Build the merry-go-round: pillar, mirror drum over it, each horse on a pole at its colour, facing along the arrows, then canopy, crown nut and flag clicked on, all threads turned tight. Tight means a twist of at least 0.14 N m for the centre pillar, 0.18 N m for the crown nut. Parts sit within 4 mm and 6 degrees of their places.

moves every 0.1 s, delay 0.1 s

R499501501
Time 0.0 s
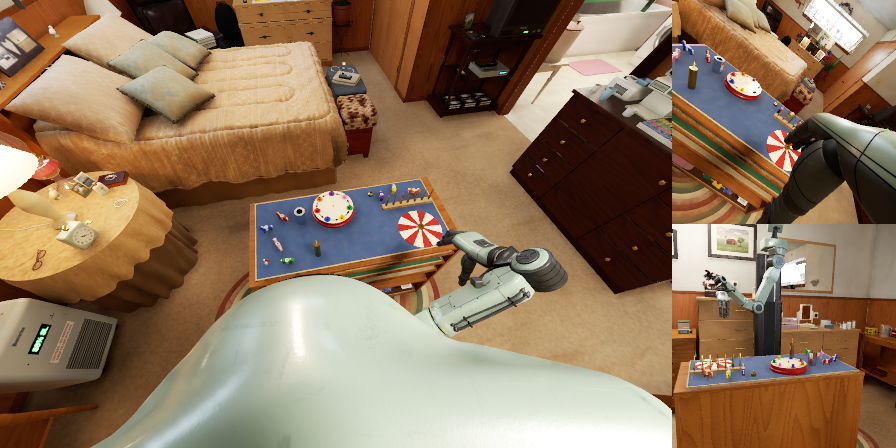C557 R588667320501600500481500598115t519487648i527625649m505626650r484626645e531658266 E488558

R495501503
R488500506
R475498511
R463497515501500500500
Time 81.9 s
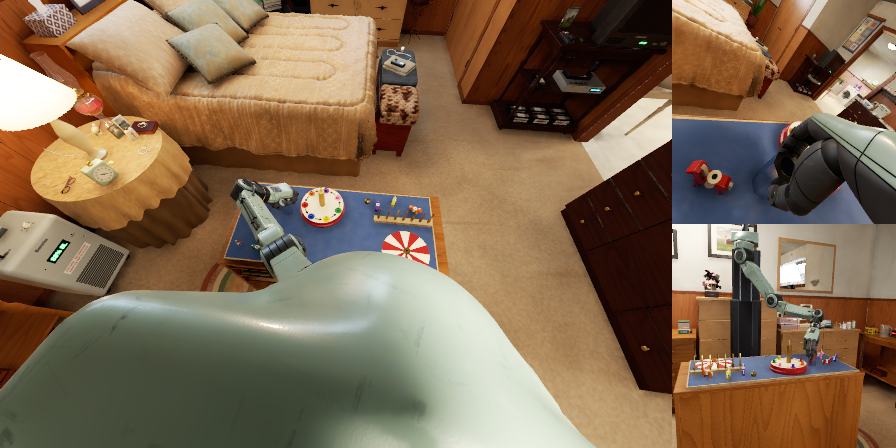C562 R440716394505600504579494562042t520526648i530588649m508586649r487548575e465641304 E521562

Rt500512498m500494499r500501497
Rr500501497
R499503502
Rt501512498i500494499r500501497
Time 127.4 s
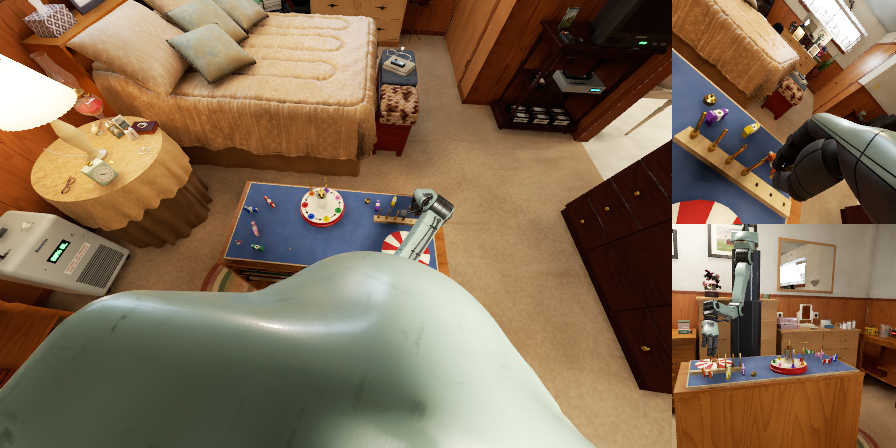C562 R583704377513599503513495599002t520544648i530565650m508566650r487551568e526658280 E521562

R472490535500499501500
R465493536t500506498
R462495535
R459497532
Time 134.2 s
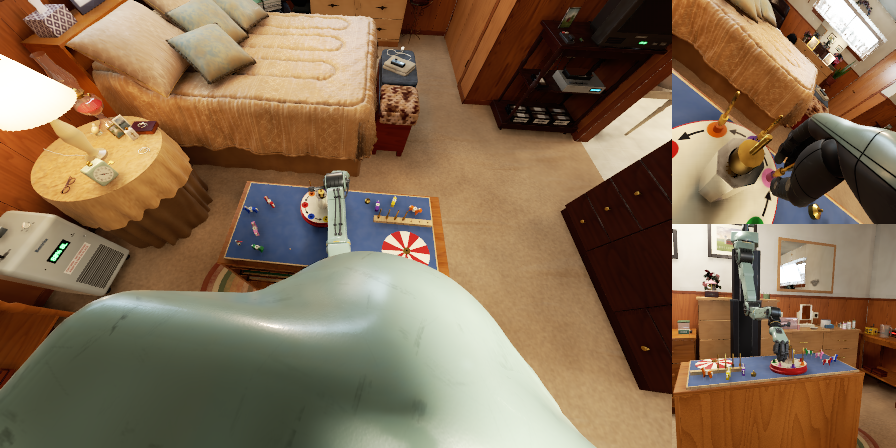C562 R500711406508600501510498599021t520536649i531576650m508576650r487548580e501657292 E521562

R500470502
R500470502
R502476502t500499500i500501500m500501500
R508483502
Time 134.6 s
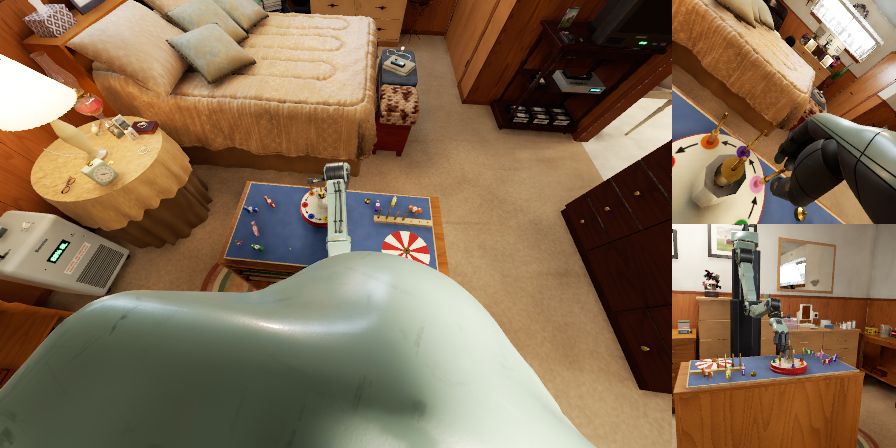C562 R500698406508600502510497599021t520536649i531576650m508576650r487548580e501656293 E521562

R517489502
R531493500
R543495499500501499500
R549497496
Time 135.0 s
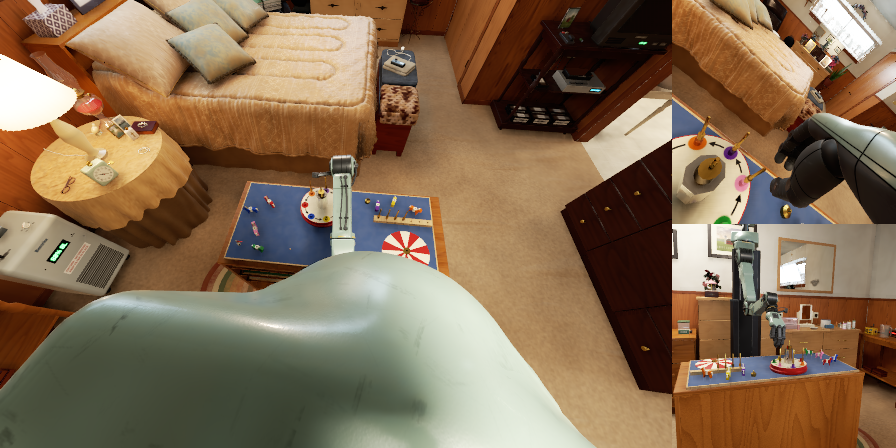C562 R508692406508600502510498599022t519535649i531577650m508577650r487548580e504656294 E521562

R551499493
R551501490500500499500
R551503487
R551504484500501498500
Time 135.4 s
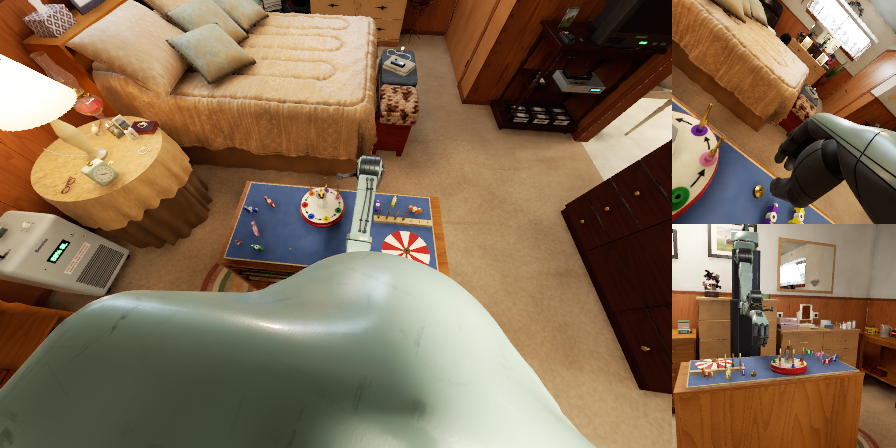C562 R529690402509600502511497599022t519535649i531577650m508577650r487548580e511656292 E521562

R550505483
R548506481500501499500
R547507478501501499500
R545510475
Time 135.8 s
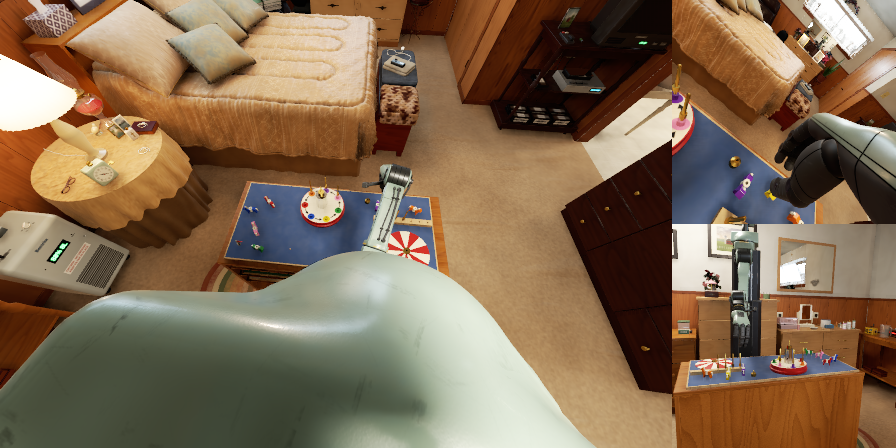C562 R551691394510599502512497599022t519535649i531577650m508577650r487548580e517657287 E521562

R543512474500501499500
R538515475
R530518478499501499500
R519517486
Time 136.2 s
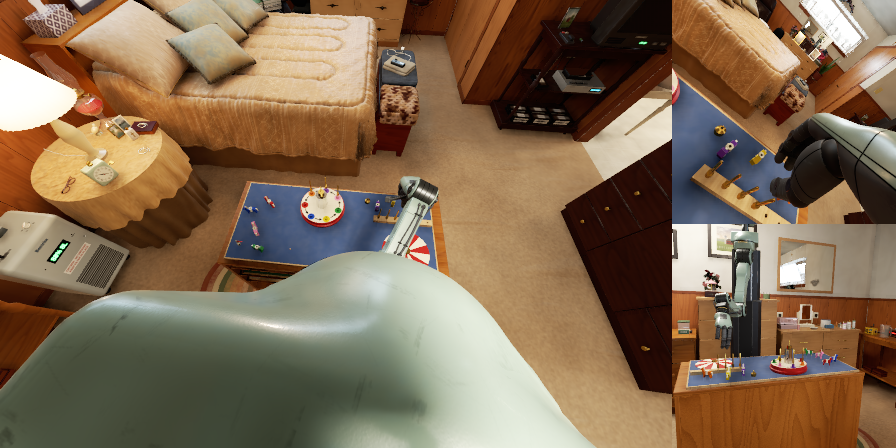C562 R570696382511599503513495599022t519535649i531577650m508577650r487548580e522659281 E521562

R509514494500500499500
R503510499
hold
hold
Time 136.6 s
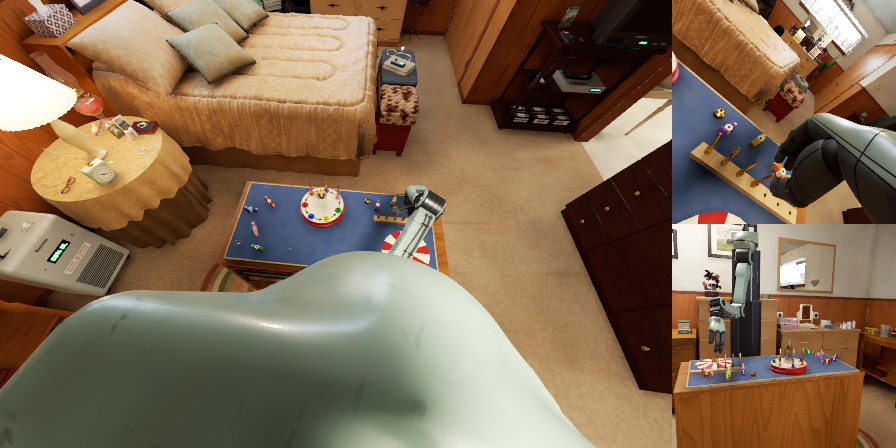C562 R575701377512599503513495599022t519535649i531577650m508577650r487548580e522660278 E521562

hold
hold
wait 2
R501510501
R501519501
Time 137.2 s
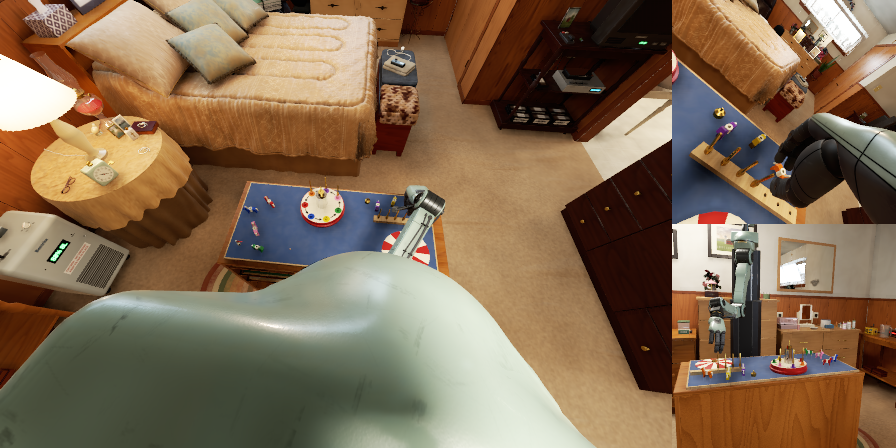C562 R575701377513599503513495599022t519535649i531577650m508577650r487548580e522660278 E521562

R500529502
R500535502
R500535501
R501530501
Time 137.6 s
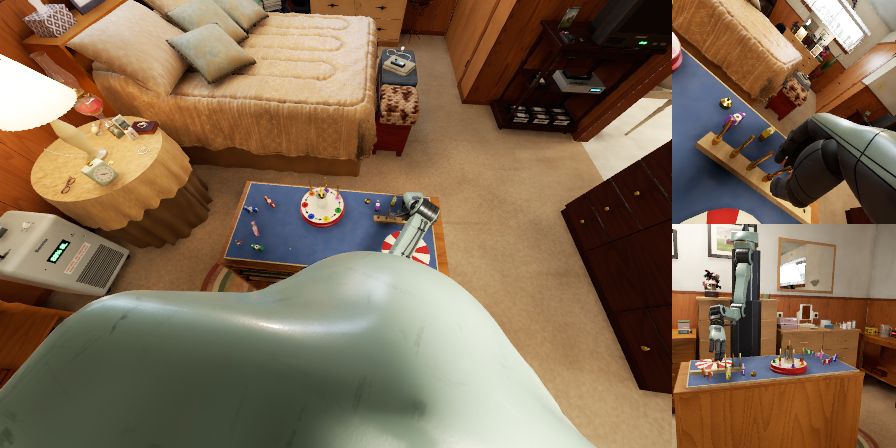C562 R575714377512599503513496599023t519535649i531577650m508577650r487548580e521660277 E521562

R501522501
R501515501
hold
hold
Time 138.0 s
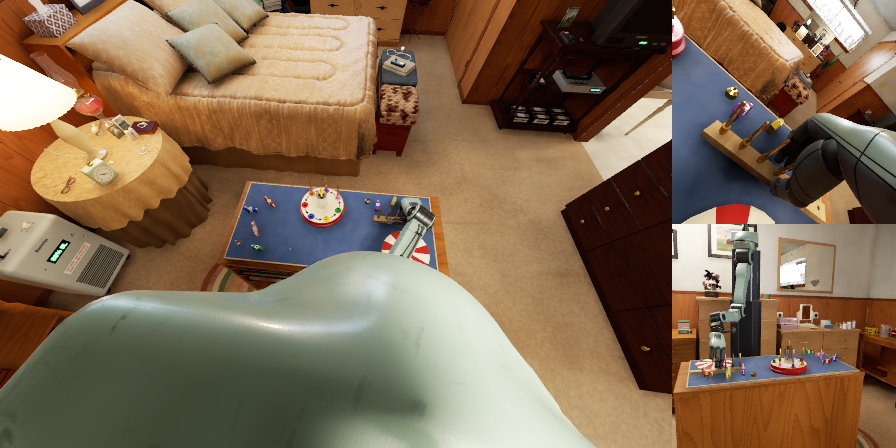C562 R575722377512599503513496599023t519535649i531577650m508577650r487548580e521660277 E521562

hold
Rt500503500i500497500m500498500
Rt500506500i500494500m500495500
Rt500506500i500493500
Rt500506500i500493500m500495500
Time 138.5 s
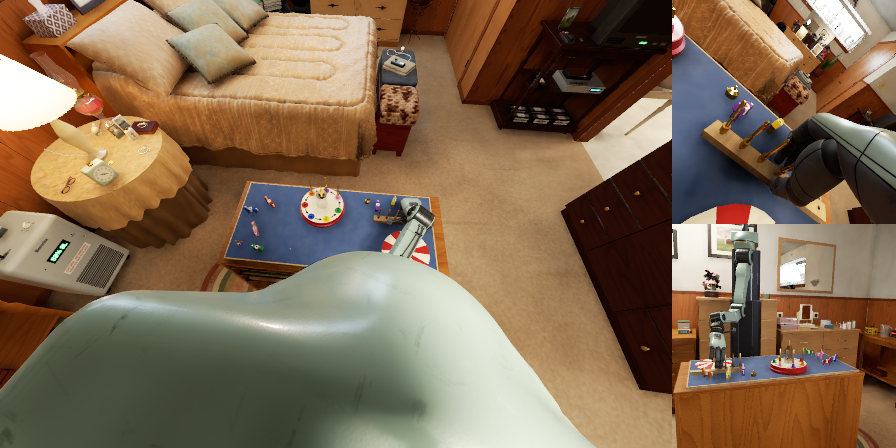C562 R575721377512599503513495599017t519538649i531574650m508575650r487548580e521660277 E521562

Rt500505500i500493500m500495500
Rt500505500i500493500m500495500
R501503502t500505500i500494499m500495500
Rt500502499i499497499m500499500
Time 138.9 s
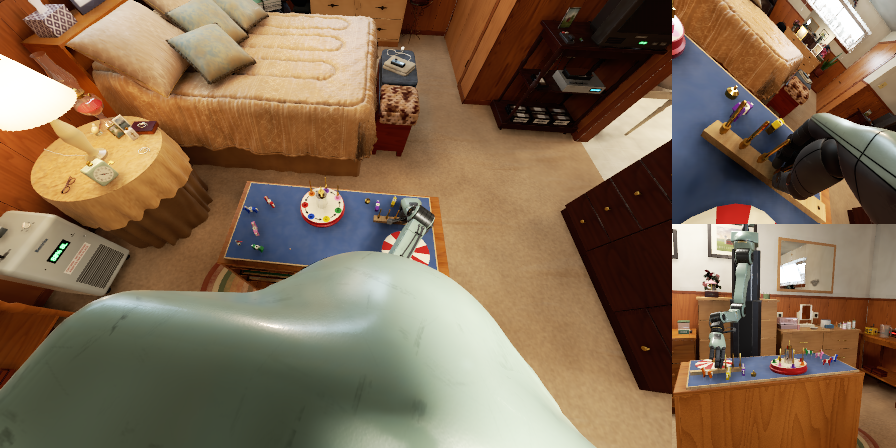C562 R575721377512599503513495599004t520544649i531566651m508569650r487548580e521660277 E521562

Rt500506497i499497498m500498498r500500499
Rt501510496i499496498m499496497r500500496
hold
Rt501507498i499497499m500497499r500500496
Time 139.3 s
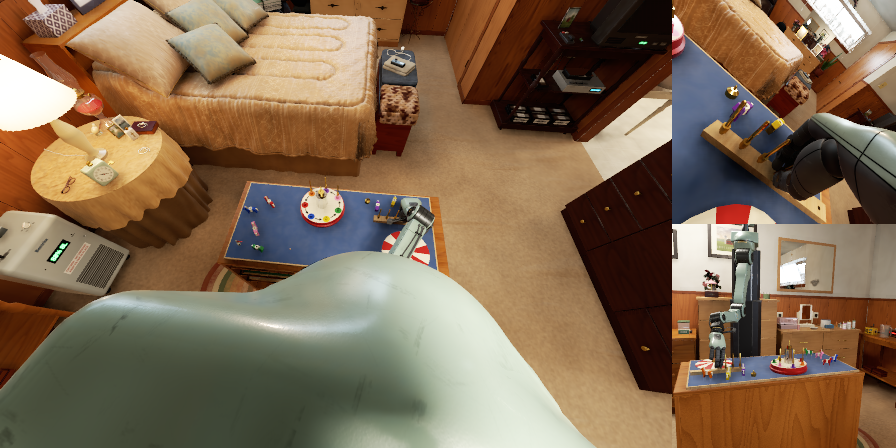C562 R575722377512599503513496599001t519545648i531564650m508568649r487548578e521660277 E521562

Rr500500497
Rr500500497
Rm500496498r500501497
R500501501t500507498r500501497
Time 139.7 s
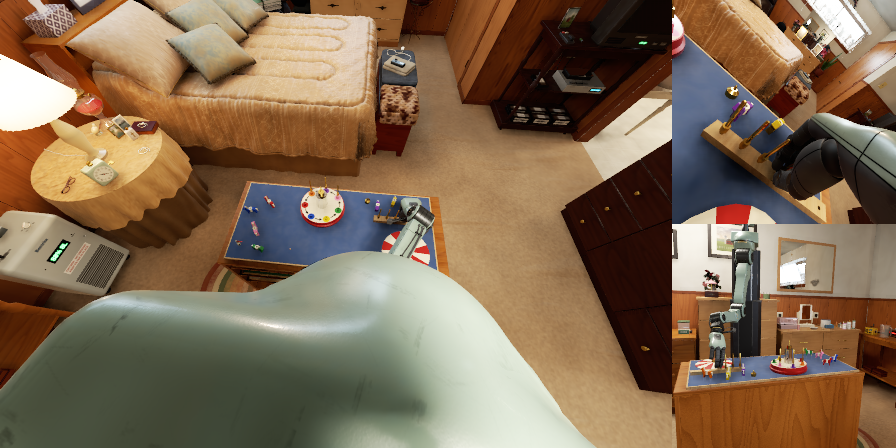C562 R575721377512599503513495599001t520546648i531564650m508568650r487548574e521660277 E521562

R500495501r500501497
R501488502r500501497
R501481502
R501474502
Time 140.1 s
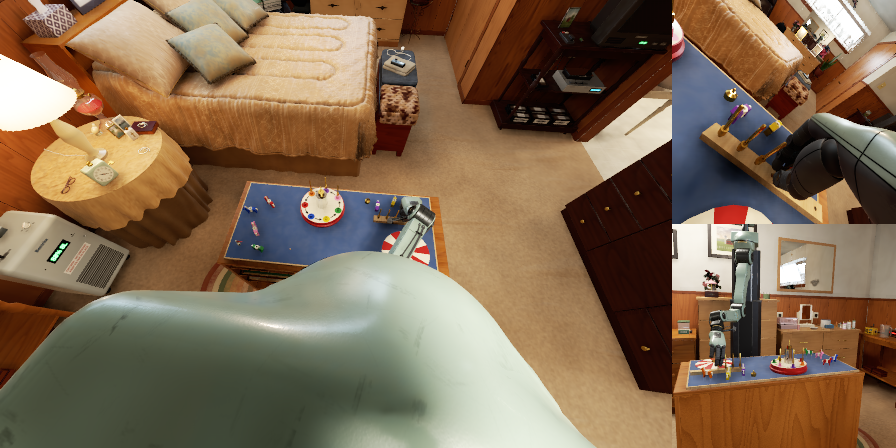C562 R575718377512599503513495599001t520546648i531564650m508568650r487550570e521660277 E521562

R501466501m499495498r500502499
R501461502t500508498
R500466502t500509498i499496499r500501499
R499475502t500509497
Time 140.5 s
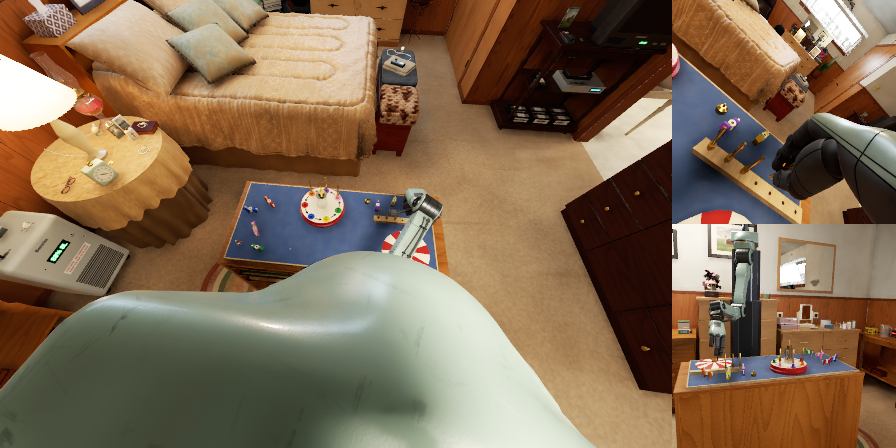C562 R575703377513599503513495599000t520546648i531564650m508568649r487552568e522660278 E521562

R493485501m500495498
R485490502
R472493502500498500500
R461495502500497500500
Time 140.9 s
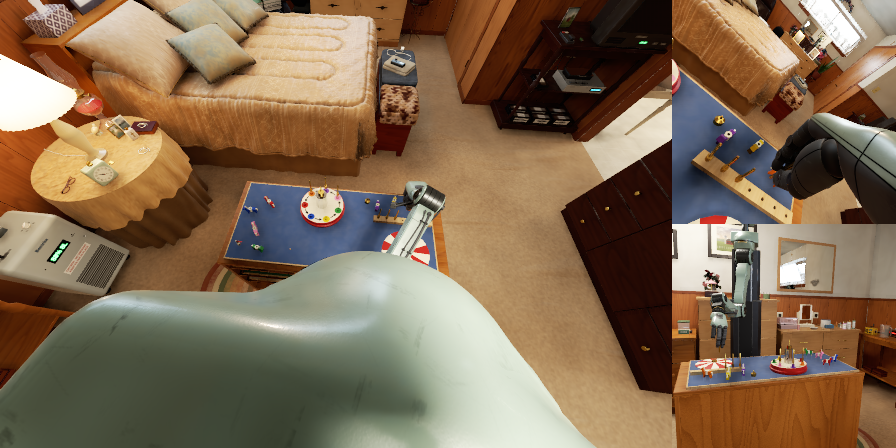C562 R571694377513599503513495599000t520547648i531563650m508568650r487552567e521660278 E521562

R453497503500497501500
R449498503500497501500
R448499503500497501500
R448501502501497501500
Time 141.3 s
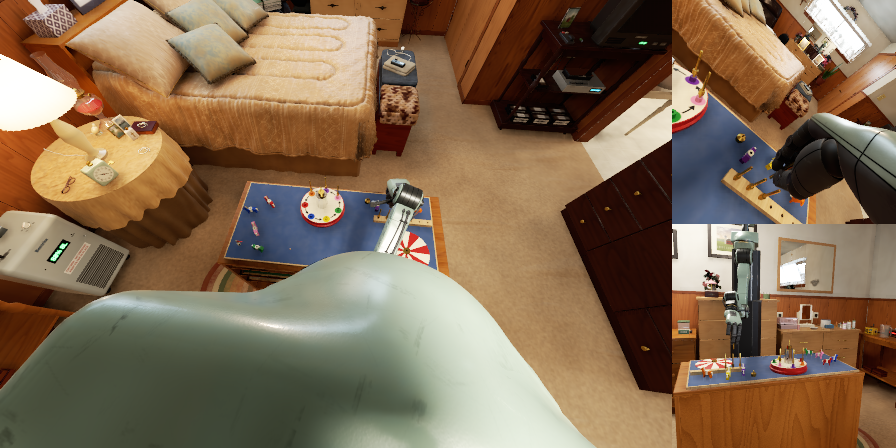C562 R551691378512599504508495600000t520547648i531563650m508568650r487552567e514662274 E521562

R448502502501497501500
R448502502500497501500
R448503503500497501500
R448504503501497501500
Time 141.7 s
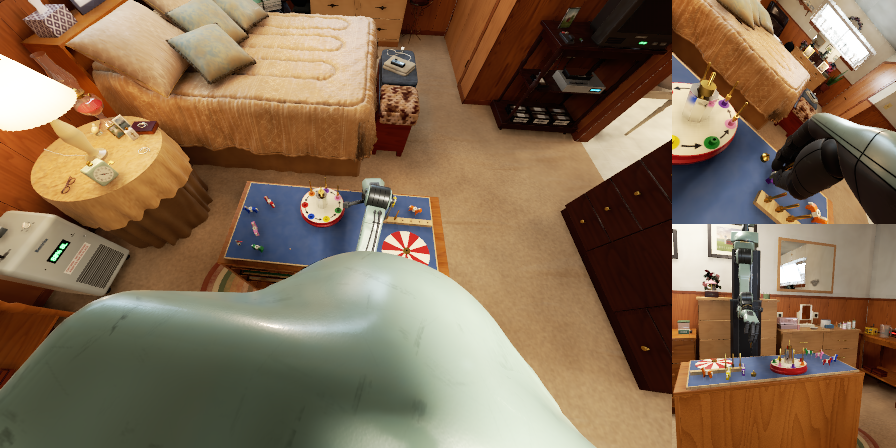C562 R528691379512599505504494600000t520547648i531563650m508568650r487552567e507664269 E521562

R448505502500497502500
R448505502500496502500
R448506503501496501500
R448508503501497501500
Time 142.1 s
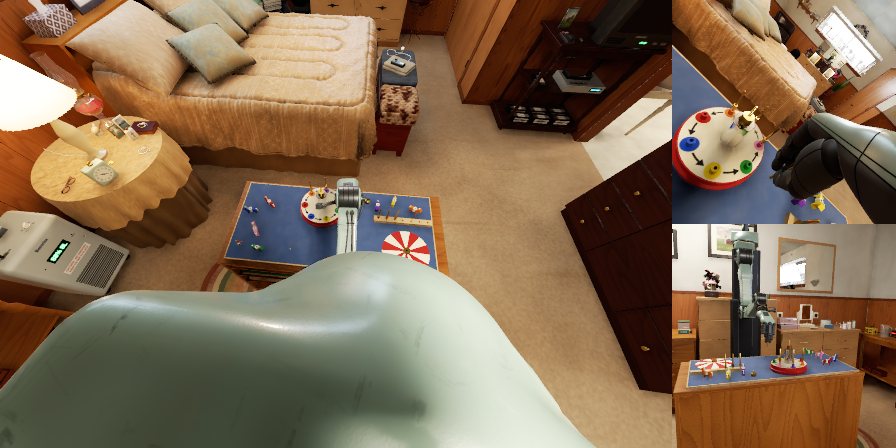C562 R504692379510599507499493600000t520547648i531563650m508568650r487552567e503664267 E521562

R449510502500497501500
R450511502500497501500
R455513503501497502500
R462515502
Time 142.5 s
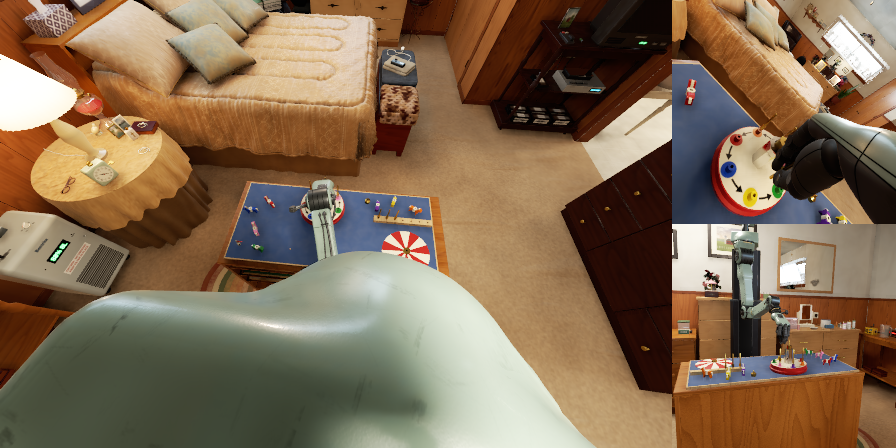C562 R482696380510599508495493600000t520547648i531563650m508568650r487552567e499664267 E521562

R475515501500498501500
R488513501
R496509502
hold
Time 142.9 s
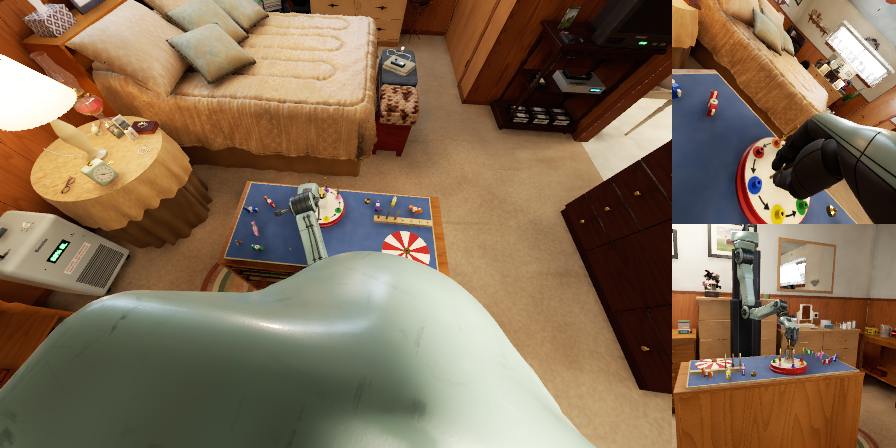C562 R470701380508599509493492599000t520547648i531563650m508568650r487552567e497664268 E521562

hold
Rt499508497m500494497
hold
hold
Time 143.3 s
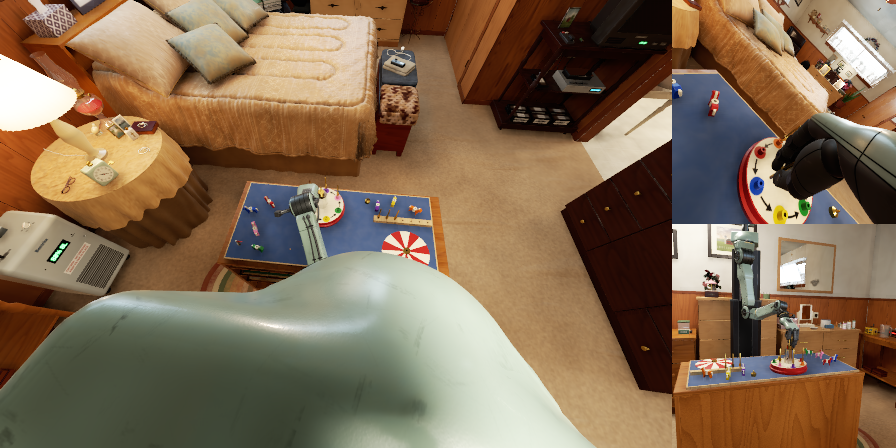C562 R469702380508599509492492599000t520547648i531563650m508568650r487552567e497664268 E521562

hold
R500507500
R499512499499500500500
R499514500
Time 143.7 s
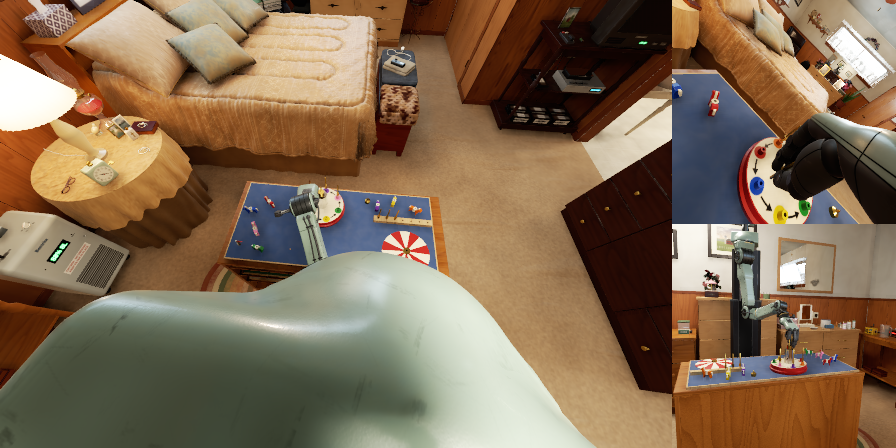C562 R469703380508599509492492599000t519546648i531563650m508568649r487552567e497664268 E521562

R500512501
R501508501
hold
R500502501
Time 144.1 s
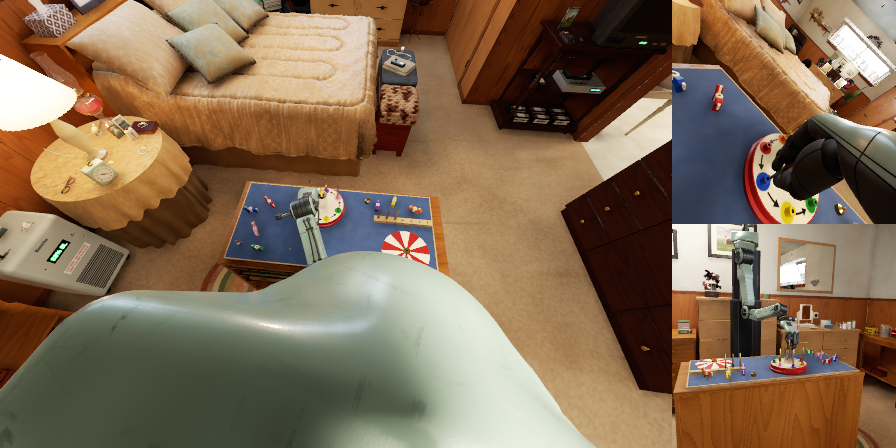C562 R469707380508599508492493599000t519546648i531563650m508568649r487552567e497664267 E521562

hold
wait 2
R500503501
R499505501
R499506501
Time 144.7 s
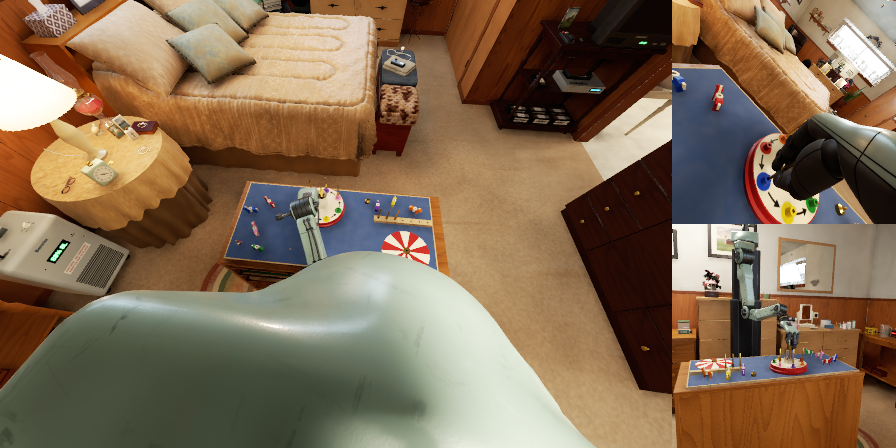C562 R469707380508599508493493599000t519546648i531563650m508568649r487552567e497664267 E521562

R500505502
R501505502
R501504502
R501505502
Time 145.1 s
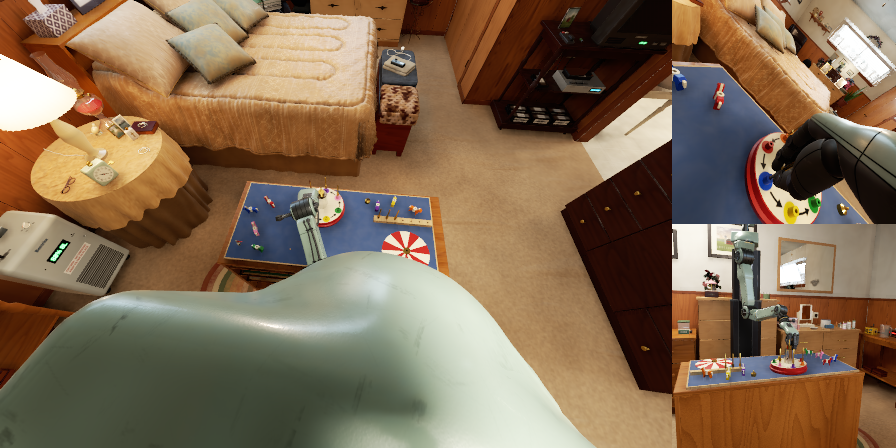C562 R469709380508599508493493599000t519546648i531563650m508568649r487552567e497664267 E521562

R501505502
R500504501
R500503501
hold
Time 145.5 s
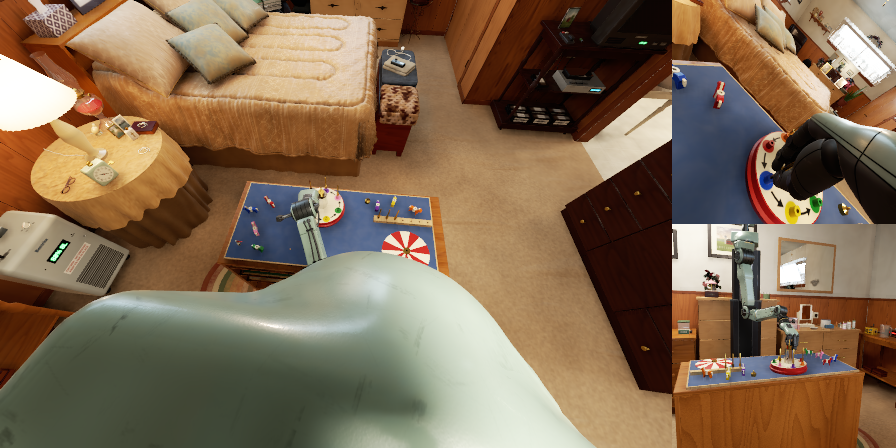C562 R469710380508599508492493599000t519546648i531563650m508568649r487552567e497664267 E521562

hold
R500504501
R500507501
R500508501
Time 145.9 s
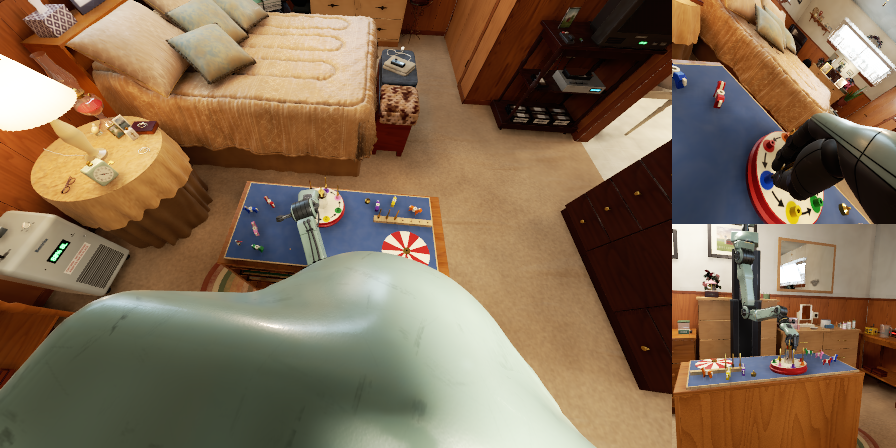C562 R469711380508599508492493599000t519546648i531563650m508568649r487552567e497664267 E521562

R501507501t499506498i499498499m500496498
Rt500502500i500499500m500498500
R500503502t500499500i500501500m500501500
hold
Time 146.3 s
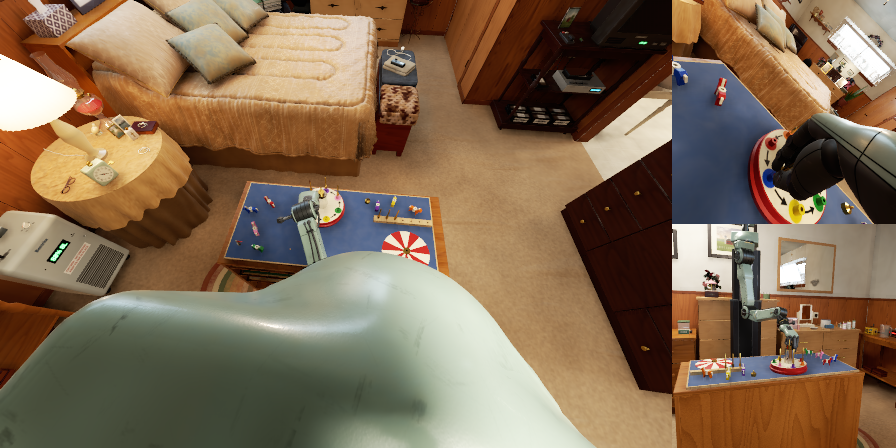C562 R469712380508599508492493599001t519545649i531563650m508568650r487552567e497664267 E521562

Ri500501500
Rt500499500i500502500m500501500
Rt500497500i500504500m500503500
Rt500493500i501512501m500508500r500499503
